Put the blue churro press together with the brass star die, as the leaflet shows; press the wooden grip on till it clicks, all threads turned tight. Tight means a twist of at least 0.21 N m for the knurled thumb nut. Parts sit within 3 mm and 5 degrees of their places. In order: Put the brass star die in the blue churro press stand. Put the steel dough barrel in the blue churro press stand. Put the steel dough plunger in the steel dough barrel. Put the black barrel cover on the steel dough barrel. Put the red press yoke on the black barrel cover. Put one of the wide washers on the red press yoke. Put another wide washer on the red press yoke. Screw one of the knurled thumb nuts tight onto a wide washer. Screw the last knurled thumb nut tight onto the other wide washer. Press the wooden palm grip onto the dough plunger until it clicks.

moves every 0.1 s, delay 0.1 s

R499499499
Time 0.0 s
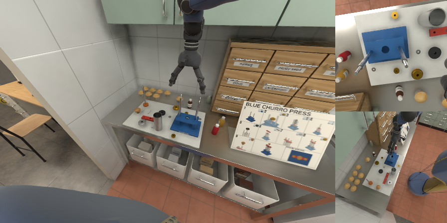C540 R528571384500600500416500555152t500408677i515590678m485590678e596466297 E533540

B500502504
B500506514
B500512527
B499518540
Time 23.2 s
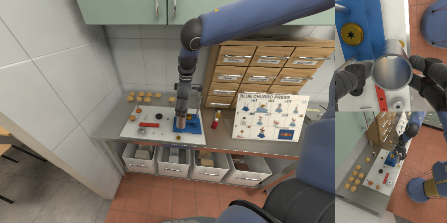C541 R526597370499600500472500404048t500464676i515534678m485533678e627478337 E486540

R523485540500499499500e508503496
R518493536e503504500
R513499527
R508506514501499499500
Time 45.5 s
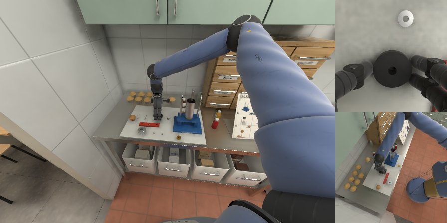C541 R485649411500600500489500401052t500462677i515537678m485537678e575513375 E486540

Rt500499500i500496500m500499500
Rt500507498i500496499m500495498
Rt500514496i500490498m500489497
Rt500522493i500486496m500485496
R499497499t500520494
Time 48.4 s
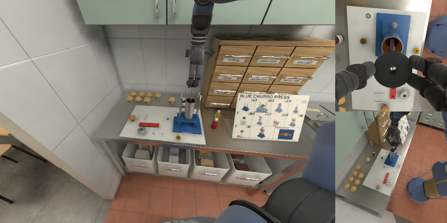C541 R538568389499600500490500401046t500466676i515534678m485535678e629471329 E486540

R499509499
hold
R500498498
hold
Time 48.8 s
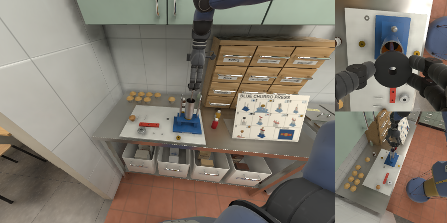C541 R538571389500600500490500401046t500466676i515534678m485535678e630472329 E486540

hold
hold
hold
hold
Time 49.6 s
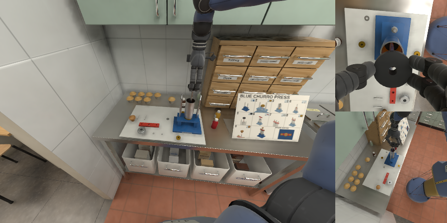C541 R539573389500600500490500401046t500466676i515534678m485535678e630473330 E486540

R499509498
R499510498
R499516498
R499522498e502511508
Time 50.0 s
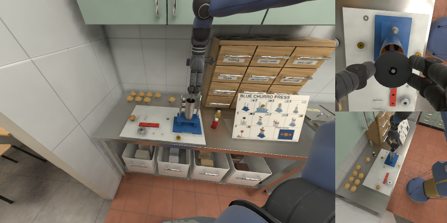C541 R538579389500600500490500401046t500466676i515534678m485535678e630476333 E486540

R499525499e502511508
R498524499
R499518498
R499510498
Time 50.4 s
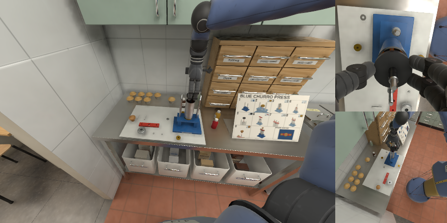C541 R538590389500600500490500401046t500466676i515534678m485535678e630480336 E486540

R499504498
hold
hold
R499500499
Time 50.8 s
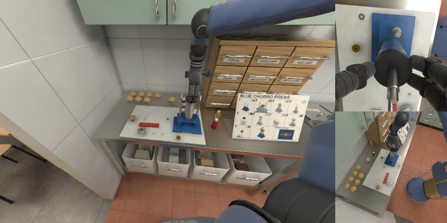C541 R538592389500600500490500401046t500466676i515534678m485535678e631481337 E486540

R499503499
R499505498
R499505498
hold
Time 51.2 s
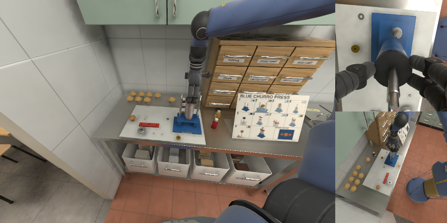C541 R538595389500600500490500401046t500466676i515534678m485535678e631483338 E486540

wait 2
Rt500514496i500489497m500487497
Rt500505499i500496499m500496499
Rt500499500i500501500m500501500
Rt500498500i500502500m500502500
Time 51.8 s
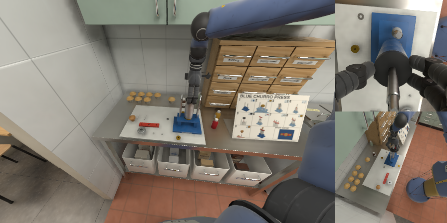C541 R538595389500600500490500401048t500465676i515535678m485536678e631483338 E486540

Rt500497500i500503500m500503500
Ri500503500m500503500
Rt500498500
Rt500498500m500501500
R499497499t500495500i500504500m500503500
R499488499t500494500i500505500m500505500
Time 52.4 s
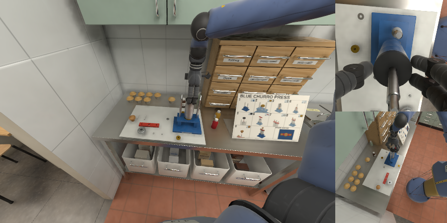C541 R538595389500600500490500401054t500462676i515538678m485539678e631483338 E486540

R499477498e500491493
R499469498t500497500m500503500e499487490
R498467498t500504500i500496500m500495500e497487491
R491478499i500494500
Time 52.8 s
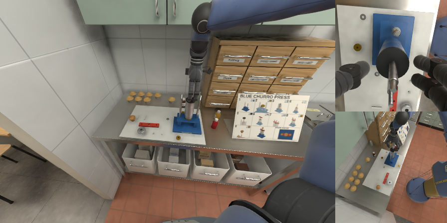C541 R538585389500600500490500401064t500456676i515543678m485543678e630477333 E486540

R483492499i500495500
R470507500t500504500i500495500m500495500
R460518500t500504500i500495500m500495500e470502523
R455525499t500504500e466505526
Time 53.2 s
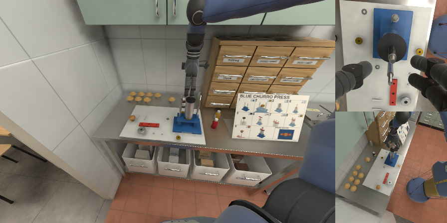C541 R531583389500600500490500401054t500461676i515538678m485538678e624476337 E486540

R454528498t500502500i500499500m500498500e465509527
R456532497t500508499i500495499m500494499e466513527
R459534497t500502500i500498500m500498500
R462537497t500506499i500495499m500494499
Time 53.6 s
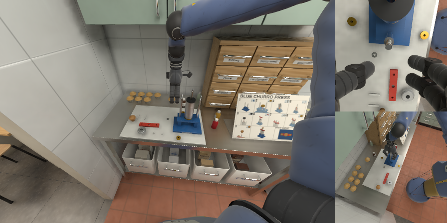C541 R512596389501600500490500401046t500465676i515534678m485533678e607477348 E486540

R464540498t500498501i500501501m500502501
R464541498e467523525
R464541498e465522523
R464541498m500502500e465525522
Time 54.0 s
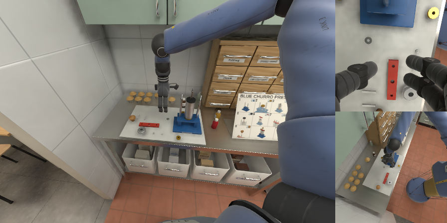C541 R493616389501600499490499401043t500467677i515532678m485532678e587488362 E486540

R466541498t500499500e466528521
R469541498e469529519
R474539499501501501500e473528517
R485532499
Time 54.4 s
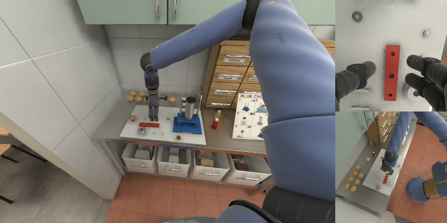C541 R479634388501600499489499401045t500466677i515532678m485533678e572499370 E486540

R495522499
R500511498
hold
hold
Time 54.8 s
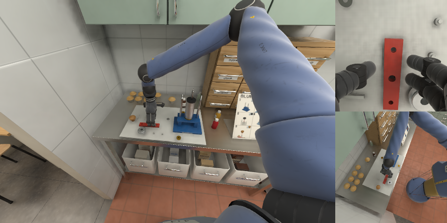C541 R477643388500600500489500401045t500466677i515532678m485533678e571503372 E486540

hold
hold
hold
R501508498500499500500t500501500i500499500m500499500
R502516496500498500500t500504499i500497499m500497499
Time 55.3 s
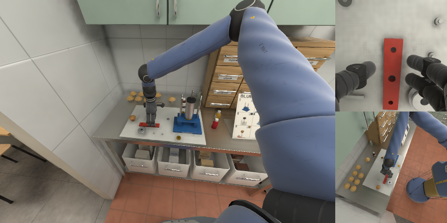C541 R477643388500600500489500401045t500466677i515532678m485533678e571504373 E486540

R501517497t500501500i500499500m500499500
R500512499t500504499i500497499m500497499
R499507498t500503500i500497500m500497500
R499502498t500504500i500496500m500495500
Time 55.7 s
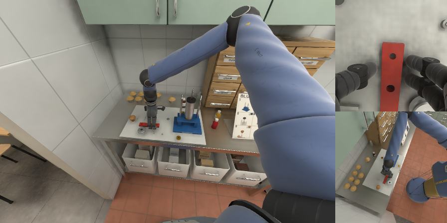C541 R478650388500600500490500400041t500468676i515531678m485532678e570508374 E486540

Ri500496500m500496500
Rt500505500i500496500m500495500
Rt500505500i500496500
Rt500505500i500501500
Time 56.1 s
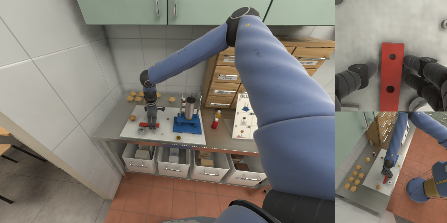C541 R477650388500600500490500400038t500468677i515527678m485531678e570508374 E486540

Rt500506500m500495500
Rt500506500m500495500
Rt500506499m500495500
Rt500507499m500494500
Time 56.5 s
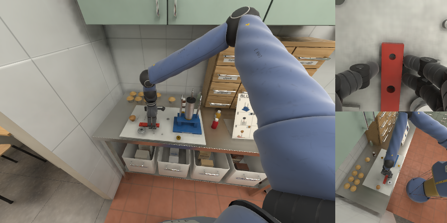C541 R477650388500600501490501400035t500470678i515527678m485528678e570508374 E486540

hold
Rt500506500m500494500
Rt500502499m500498499
R500503498500500499500t500509497i500495499m500493498
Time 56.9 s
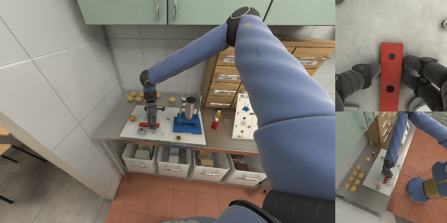C541 R477650388500600500491500400031t500473677i515527678m485526679e570508374 E486540

R499502498t500516494i500489497m500487496
R499496498t500521492i500486496m500483495
R500488499i500487496m500483495e501493497
R501476498i500486496e505485494
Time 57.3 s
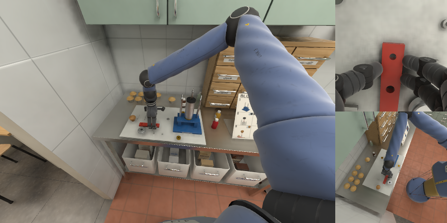C541 R478649388500600500491500400026t500476676i515525677m485525678e570506373 E486540

R504465497e510480491
R510456495e518476488
R516453493i500487496e524474485
R522453493e529474483
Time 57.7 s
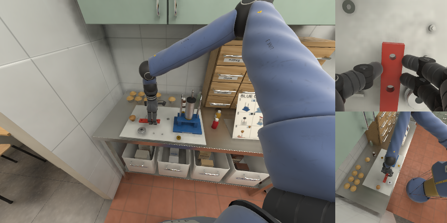C541 R480636387500600501491501400026t500476676i515525677m485525678e575498369 E486540

R525455491499501500500e532477482
R527456491e534478480
R528457491e534480479
R529457491e534481478
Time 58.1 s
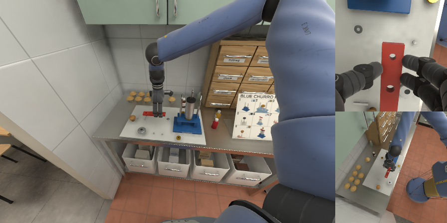C541 R493614383500600501490501401026t500476676i515525677m485525678e593484358 E486540

R530457491e533482477
R530458491e533483476
R530458492499501499500e532485475
R531459493e532487475
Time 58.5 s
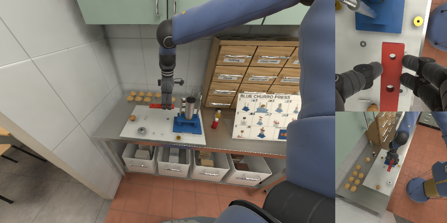C541 R506596380500600501490501401026t500476676i515525677m485525678e608476347 E486540

R532459494e532488474
R533459496500501499500e531489473
R534461498e529491474
R537464502e528494475
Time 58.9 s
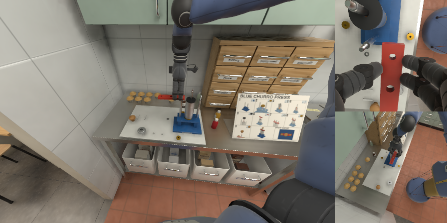C541 R519580378500600501489501401026t500476676i515525677m485525678e619472338 E486540

R539469507499501499500e526495476
R542477513e520489473
R542485517500501499500e517491476
R533495516e515501488
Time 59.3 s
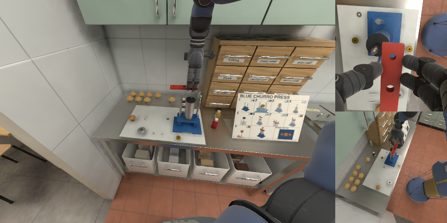C541 R539567383500600500487500401026t500476676i515525677m485525678e632467323 E486540

R523504512e511507497
R512511507e507508502
R503512501
R499507498
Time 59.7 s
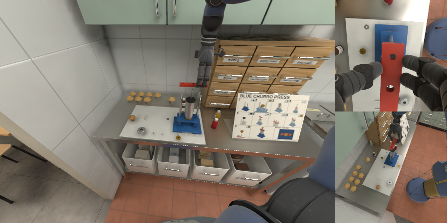C541 R547569388500600500487500401026t500476676i515525677m485525678e634469323 E486540

hold
R500498498
hold
hold
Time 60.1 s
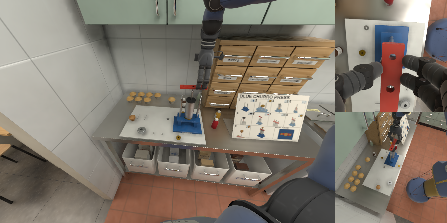C541 R548571388501600500487500401026t500476676i515525677m485525678e635470323 E486540

hold
R499500499500499503500
R499501499501499504500
R500504499501499503500
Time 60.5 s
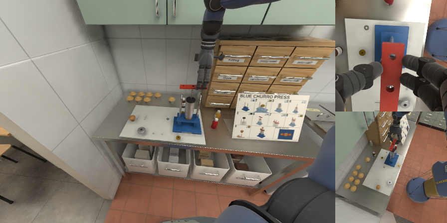C541 R548572388499600500488500401026t500476676i515525677m485525678e636471323 E486540

R499506499
R498509499
R498511498
R499514498
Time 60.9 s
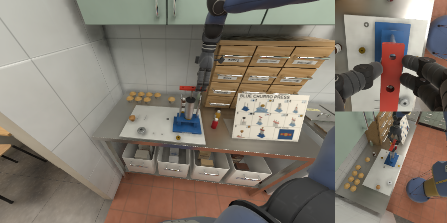C541 R547575388496600501489500401026t500476676i515525677m485525678e638474324 E486540

R499515498e504508504
R499513498
R498510498
R498513498
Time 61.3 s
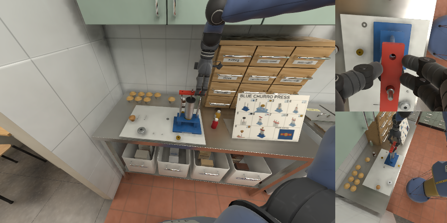C541 R547582388496600501489500401026t500476676i515525677m485525678e639477326 E486540

R499517498
R500515499
R499510499
R499504498
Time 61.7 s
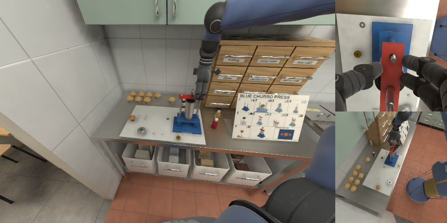C541 R547589388496600501488500401026t500476676i515525677m485525678e640480328 E486540

R499500498
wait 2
R499498499t500513496i500490497m500487496
Rt500498503i500505503m500504503
Rt500464508i500532508m500531506
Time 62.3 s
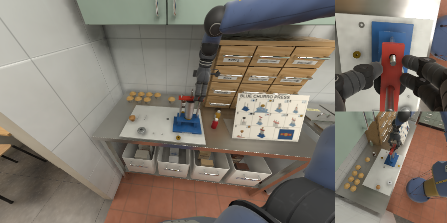C541 R547591388496600501489500401026t500476676i515525677m485525678e640481329 E486540

Rt500446505i500556503m500551503
Rt500442499i500546501m500552500
Rt500461493i500536495m500538496
Rt500480493i500520494m500522494
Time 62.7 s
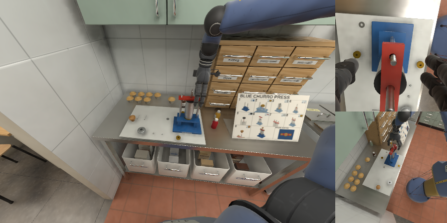C541 R547591388496600501489500401119t500428683i515570683m485568684e640481329 E486540

Ri500513496m500511496
hold
R499493499t500507499i500494499m500494499e500497498
R499484499500499500500t500512500i500489500m500489500e500493494
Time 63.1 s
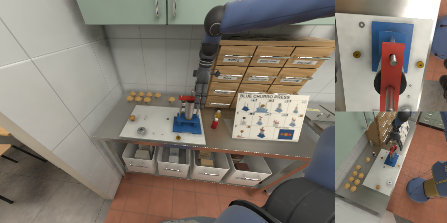C541 R547591388496600501489500401152t500409677i515590678m485589678e640481329 E486540

R504479497500493500500t500513500i500489500m500489500
R513482495501484499500t500510499i500490499m500490499
R522489496501475499500t500507500i500489500m500490500
R527500499500468499500t500505500i500489500m500489500e516505488
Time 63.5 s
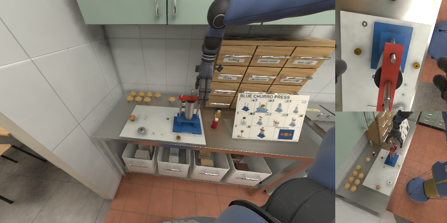C541 R551583387496600501506502400129t500424677i515575678m485575678e644479323 E486540

R526511505501465499500t500505500i500488500m500489500e512507494
R521522513501465499500t500506500i500489500m500489500e507512504
R514530518501466499500t500507500i500489500m500489500e506525515
R508536519501469498500t500508500i500489500m500489500e503528521
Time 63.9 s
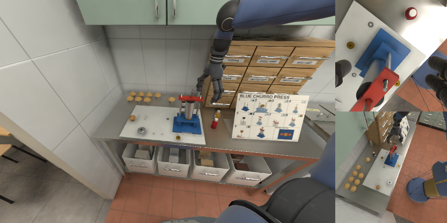C540 R562590392497600500556502417109t500431677i515561678m485562678e647485325 E486540

R504540519501471498500t500509500i500488500m500489500e496520521
R500543519501472499500t500509500i500488498m500489499e491515521
R498545520501473500500t500509500i500488492m500488493e488515523
R497545522502474500500t500509500i500488487m500488489e486516524
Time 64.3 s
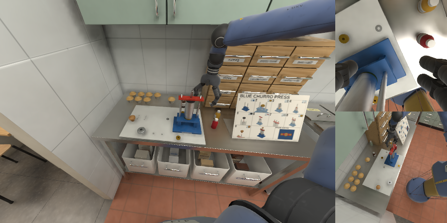C541 R564607399499600499584501446088t500439677i515550678m485551678e644490331 E486540

R497546523502475499500t500509500i500488484m500487483e484517525
R497546522502477500500t500510496i500489489m500489488e483519525
R497546520501480500500t500512490i500490494m500490493
R497545514501484500500t500512485i500490498m500490498e494532522
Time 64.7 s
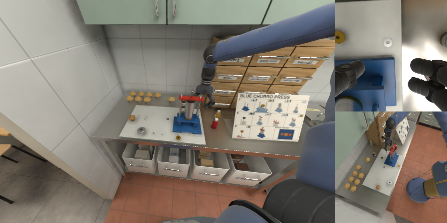C541 R563630411500600499599500485058t500452675i515532661m485533661e634498345 E486540

R498542508502488500500t500512485i500494499m500494499e502539518
R499532503t500510491i500495500m500494500e507537512
R499520500501499501500t500508496i500496500m500496500e509528506
R499509498t500506499i500497500e506517503
